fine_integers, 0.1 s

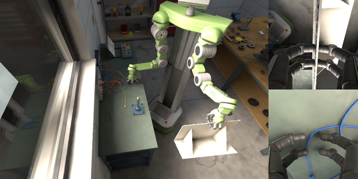R 247 -349 8, -9 -7 -99, 63 -78 0, 25, tips 19 -21 131, 18 20 131, -18 19 131, -18 -19 131. L 366 492 280, 0 1 -100, 70 72 1, 0, tips 18 13 129, 18 -2 128, -18 -2 129, -18 13 129. Base. Camera 1071 376 1250, -48 -41 -78, -64 77 -1
24748,-34907,808,29250,10413,-1627,2539,1874,-2106,13120,1842,2033,13113,-1842,1915,13066,-1842,-1900,13053,36564,49249,27982,11845,29087,110,0,1842,1264,12911,1842,-164,12842,-1842,-175,12855,-1842,1288,12939,0,0,0

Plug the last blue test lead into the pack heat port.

24538,-35114,3486,29241,10407,-1671,2253,1893,-1994,13092,1842,1989,13149,-1842,1962,13070,-1842,-1900,13051,36539,49270,28080,11836,29065,167,0,1842,258,12208,1842,1438,11456,-1842,1521,11457,-1842,-514,11646,1,-2,-1
